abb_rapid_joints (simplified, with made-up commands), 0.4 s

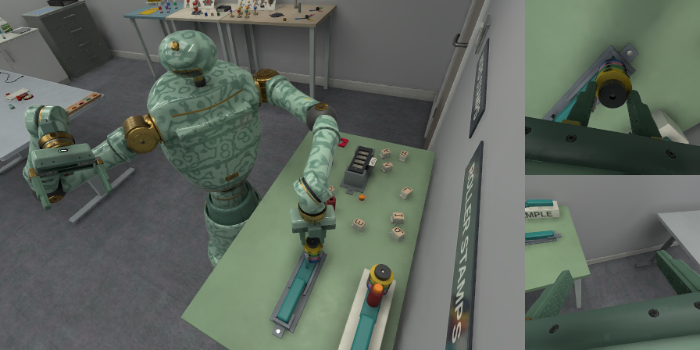R joints 12 76 61 138 -132 118 -33, 377 -403 386, 87 3 -49, 25 -88 40, 110. L joints 102 8 -90 55 -125 110 165, 617 63 109, 1 0 -100, 46 89 0, 41. Torso joints 271. Base. Camera 962 -195 805, -66 27 -70, 48 87 -12
T_ROB_R: MoveAbsJ [12.3,76.3,61.4,137.7,-131.8,118.0,-32.5], v10, fine, tool0;
T_ROB_R: g_MoveTo 110.0;
T_ROB_L: MoveAbsJ [102.0,7.9,-90.3,55.3,-124.5,109.8,164.6], v10, fine, tool0;
T_ROB_L: g_MoveTo 41.1;
Set_torso [271.0];
Set_base [0.0,0.0,0.0];

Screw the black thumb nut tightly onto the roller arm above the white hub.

T_ROB_L: MoveAbsJ [102.0,7.6,-90.4,54.7,-124.4,109.8,163.9], v10, fine, tool0;
T_ROB_L: g_MoveTo 32.1;
